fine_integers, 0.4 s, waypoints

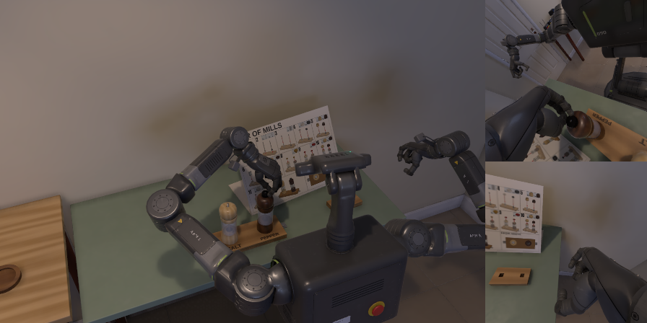R 370 -472 175, 12 38 -92, 95 -30 0, 29, tips 16 17 107, 16 77 107, 6 43 74, -10 40 66, -21 40 59. L 416 19 194, 0 -2 -100, 53 85 -2, 0, tips 6 -52 117, 24 -54 125, 5 -56 126, -10 -43 56, -22 -42 51. Base. Camera -531 452 1164, 73 -27 -63, -36 -93 -2
37007,-47218,17478,-23106,-16890,-4713,2853,1600,1652,10695,1610,7693,10713,629,4316,7399,-983,3994,6602,-2144,3954,5894,41605,1852,19433,8703,30136,-318,0,570,-5178,11699,2410,-5363,12452,498,-5612,12595,-1004,-4292,5572,-2207,-4204,5056,0,0,0

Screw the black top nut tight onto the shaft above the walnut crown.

37070,-47170,17484,-23116,-16894,-4720,2854,1591,1610,10680,1607,7699,10707,630,4337,7328,-982,3998,6563,-2124,3954,5867,41825,2277,19258,8625,30182,-178,3791,1505,-1697,12386,2365,-7356,12542,630,-7299,12595,-997,-4054,6200,-2109,-4044,5622,0,-2,0
